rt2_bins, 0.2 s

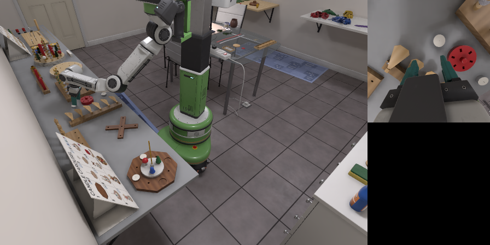R 613 -514 844, 14 -20 -97, -83 -55 -1, 58. Base. Camera 1267 751 1718, -64 -39 -66, -53 85 1

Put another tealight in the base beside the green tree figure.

0 120 101 121 128 128 128 96 128 128 128
